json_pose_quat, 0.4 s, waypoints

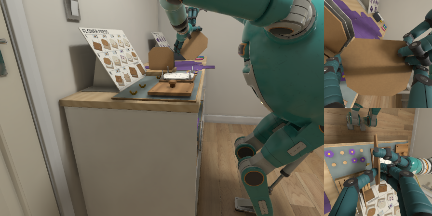R 398 -194 1048, 0 50 -87, 0 87 50, 0, tips 0 -8 146, 12 10 147, -12 8 147. L 413 -173 991, -8 -92 -39, -70 -23 67, 126, tips 0 85 140, 12 -83 141, -12 -83 141. Base. Camera 295 923 1016, 23 -91 -34, -97 -23 -4
{"right": {"position": [0.398, -0.194, 1.048], "rotation": [0.000, 0.002, 0.966, 0.258], "gripper": 0.000, "thumb": [0.000, -0.008, 0.146], "index": [0.012, 0.010, 0.147], "middle": [-0.012, 0.008, 0.147]}, "left": {"position": [0.413, -0.173, 0.991], "rotation": [0.521, 0.764, -0.337, 0.179], "gripper": 0.126, "thumb": [0.000, 0.085, 0.140], "index": [0.012, -0.083, 0.141], "middle": [-0.012, -0.083, 0.141]}, "base": [0.000, 0.000, 0.000]}

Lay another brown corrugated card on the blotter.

{"right": {"rotation": [0.001, 0.002, 0.964, 0.266], "thumb": [0.000, -0.003, 0.144], "index": [0.012, 0.007, 0.145], "middle": [-0.012, 0.003, 0.145]}, "left": {"thumb": [0.000, 0.080, 0.143], "index": [0.012, -0.079, 0.143], "middle": [-0.012, -0.079, 0.143]}, "base": [-0.001, 0.000, 0.000]}
